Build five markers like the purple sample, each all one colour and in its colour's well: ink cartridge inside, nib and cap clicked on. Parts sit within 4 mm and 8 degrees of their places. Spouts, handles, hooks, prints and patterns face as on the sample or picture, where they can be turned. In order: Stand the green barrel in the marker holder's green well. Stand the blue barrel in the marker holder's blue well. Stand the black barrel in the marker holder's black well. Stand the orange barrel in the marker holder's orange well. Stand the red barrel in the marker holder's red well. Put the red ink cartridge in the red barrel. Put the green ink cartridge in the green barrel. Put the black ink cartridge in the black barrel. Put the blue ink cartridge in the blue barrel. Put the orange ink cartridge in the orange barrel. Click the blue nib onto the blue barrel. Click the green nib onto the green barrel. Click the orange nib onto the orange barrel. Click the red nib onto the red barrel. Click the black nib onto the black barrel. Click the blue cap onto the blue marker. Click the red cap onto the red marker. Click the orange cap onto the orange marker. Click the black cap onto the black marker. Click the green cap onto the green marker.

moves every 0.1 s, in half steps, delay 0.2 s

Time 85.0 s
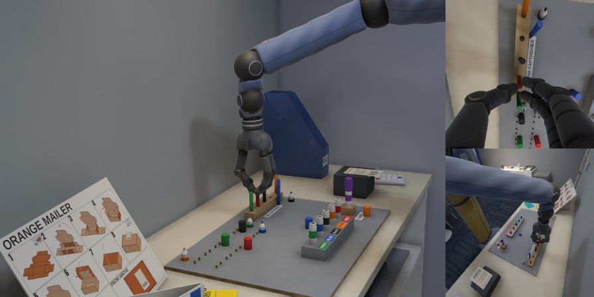C514 R527631660505600498589495455003t500485677i515512679m485510678e620502687

Rt500508498i500493499m500498499
Ri500494498m500498499
Ri500493497
R502492498
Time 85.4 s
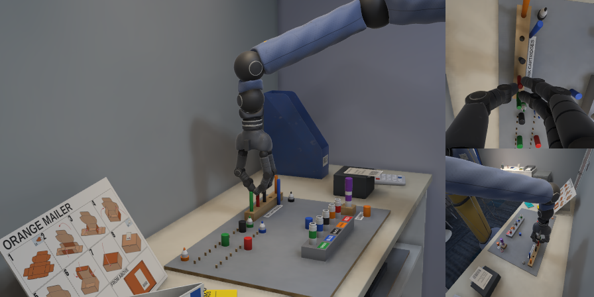C514 R527631660505600498589495455000t500487676i515511679m485507677e620502687

R502482498
R502464496
R504444496
R513430491e506450504
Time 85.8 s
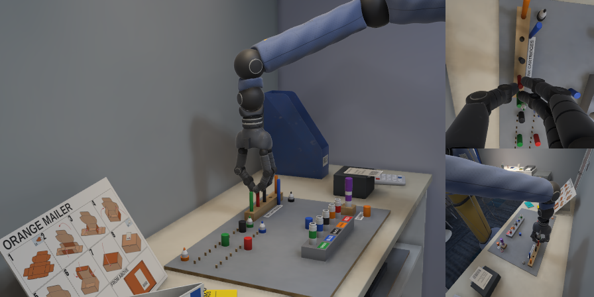C514 R527629660505600498589495455000t500487676i515511679m485507676e620501687

R527424479e516440509
R546422466e531456518
R573426452e545474524
R591432441e555478529
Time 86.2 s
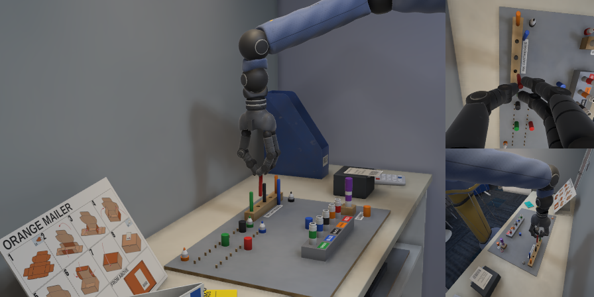C514 R533612656504600498589495454000t500487676i515511679m485507676e626489690

R602454433e553490527
R602472431e547498522
R602488429e539504518
R600496429e535502516
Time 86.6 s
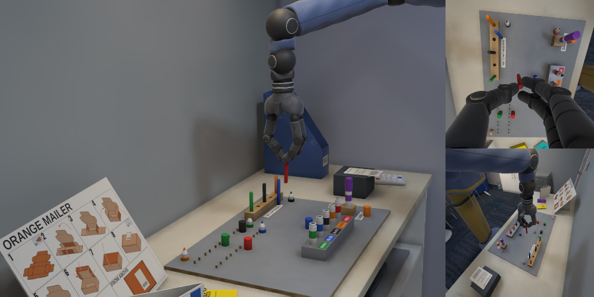C514 R553601642504600498589496454000t500487676i515511679m485507676e639485696

R598500431e529486512
R589504439e524488509
R569512454e512504505
R546522468
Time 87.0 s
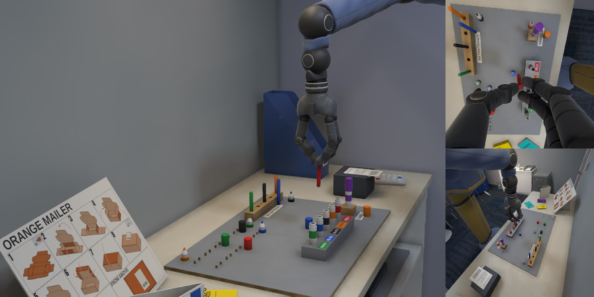C514 R571602629504600498589496455000t500488676i515511679m485507676e644484698

R521524483
R506518494
R502508496
hold
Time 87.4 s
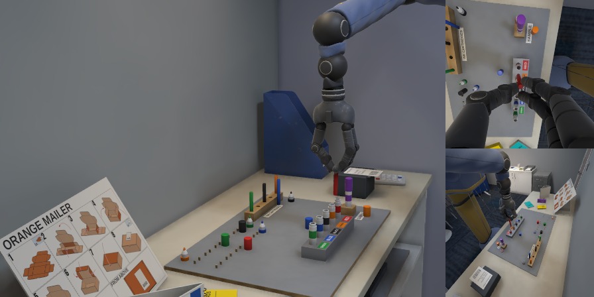C514 R579606624505600498589495455000t500488676i515511679m485507676e645485699

hold
hold
R504498504
R507502510
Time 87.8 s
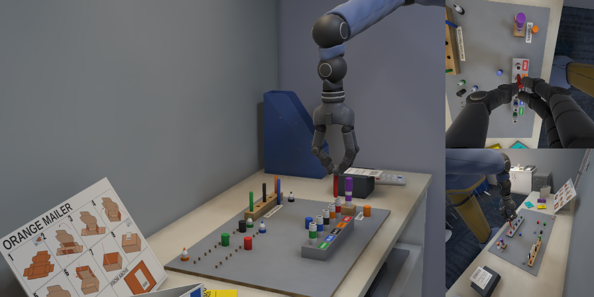C514 R579607624505600498589495455000t500488676i515511679m485507676e645486699

R509504515
R509504515
R509504511
R506504504502500498500
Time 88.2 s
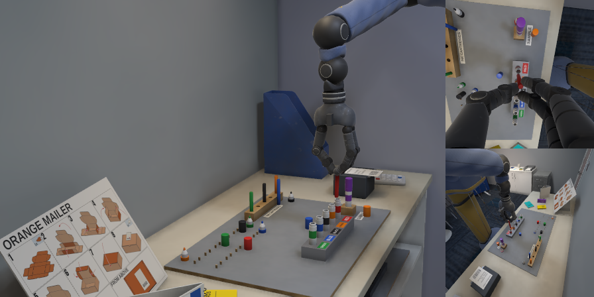C514 R580608626505600498589495455000t500488676i515511679m485507676e647487700

R504502500
R502502498
R502504498
R502506498
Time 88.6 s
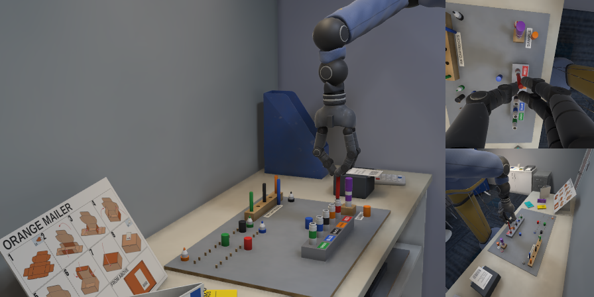C514 R581609628506600498589494455000t500488676i515511679m485507676e648487700

R502506498
R502506498
R502504496
hold
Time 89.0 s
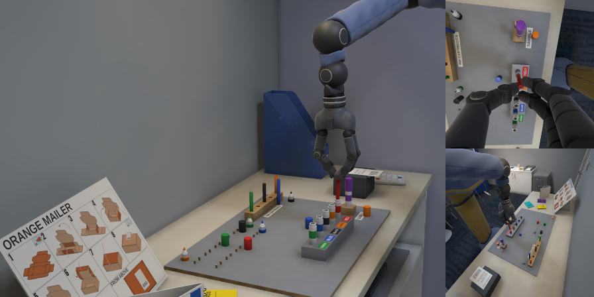C514 R581611628506600498589494455000t500488676i515511679m485507676e648488700

hold
hold
R500508498
R498520498500500498500
R498534496e486510495
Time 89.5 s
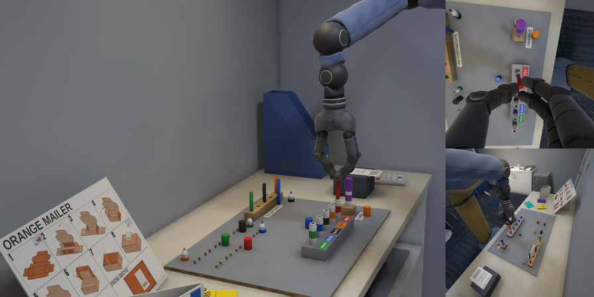C514 R581612628506600498589494455000t500488676i515511679m485507676e647489700

R500542496
R502544498
R502540498
R502530498
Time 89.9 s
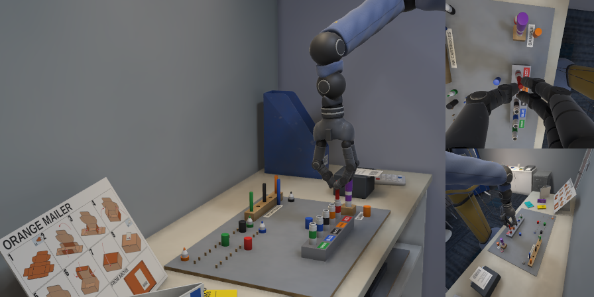C514 R580619628507600498589493455000t500488676i515511679m485507676e644491699

R502518496t500503498i500495498
R502508496t500501499i500498499
R502502498t500499500i500501500m500501500
Rt500498500i500502500m500503500
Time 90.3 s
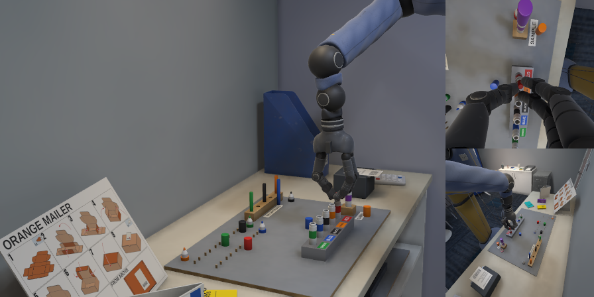C514 R581627628507600498589493455000t500487676i515512679m485507676e643495698

Rt500497500i500503500m500504500
Rt500496500i500504500m500505500
Rt500493500i500508499m500509501
Ri500506499m500509501
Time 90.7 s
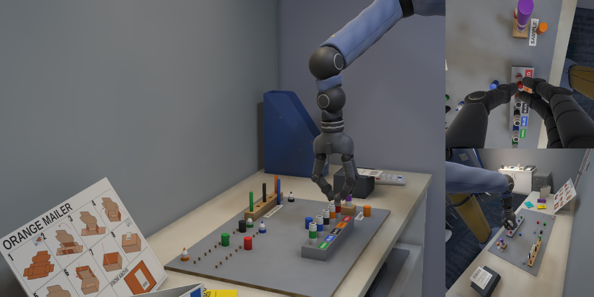C514 R581627628507600498589493455003t500485676i515514679m485509676e643495698

Rm500507501
Rm500504501
R502488496
R500474498t500501500i500499500
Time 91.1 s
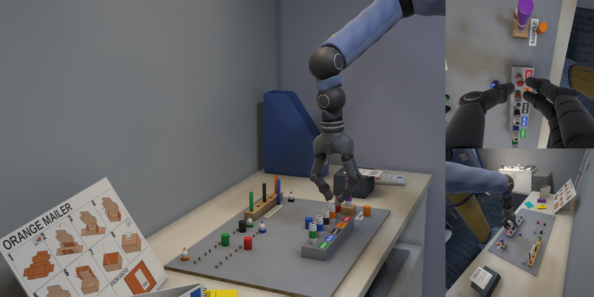C514 R581627628507600498589493455018t500478676i515520678m485519677e643495698

R488454501502502500500t500502500i500498500m500499500e504476502
R472436507500506500500t500501500i500499500m500500501
R445428515500510500500
R421428526500516500500
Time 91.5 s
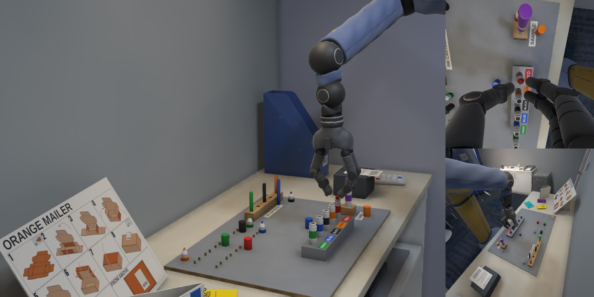C514 R578620629506600499588494454017t500479676i515520678m485519678e643490698

R400442531500518500500e465474482
R392462534500520500500m500500499e451480475
R390480534502520502500e447488473
R390494534502520502500e443500471
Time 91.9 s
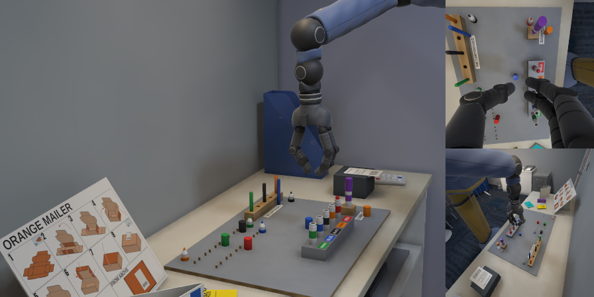C514 R560607635506600497582493443017t500479676i515519678m485520679e636485695

R392516534502522502500e438512467
R394536535502522504500e434522463
R410554529502518504500
R427562524500514504500
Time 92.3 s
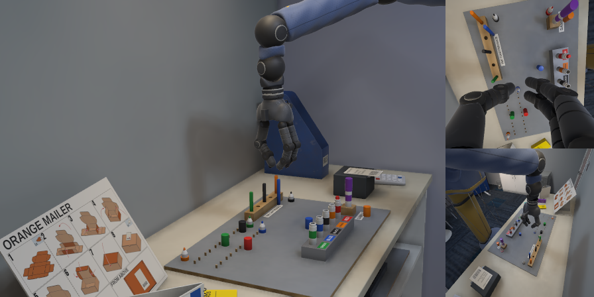C514 R538607643506600496573493432017t500479676i515519678m485520678e626485690

R455554514
R482536505502504502500
R498516500
hold
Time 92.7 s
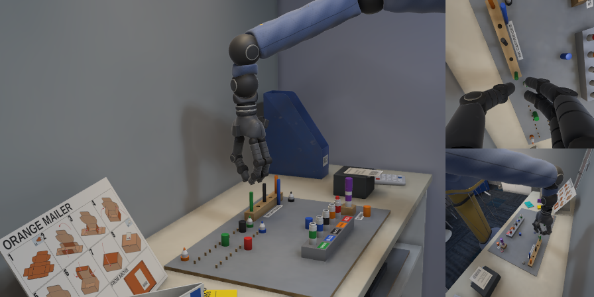C514 R521621649505600495566493425017t500479676i515519678m485520678e614492682

hold
hold
hold
hold
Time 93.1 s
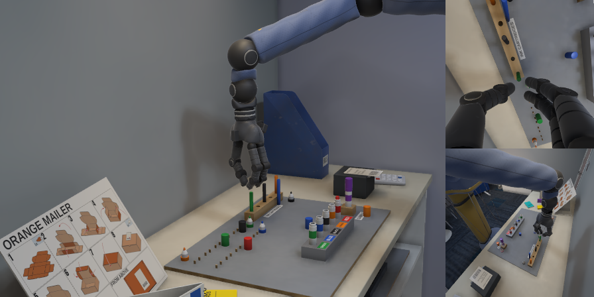C514 R521622649504600496565494424017t500479676i515519678m485520678e614493682

R502508500
R504518500
R504524500
R502524498t500502500i500498500m500498500
R502522498m500499500
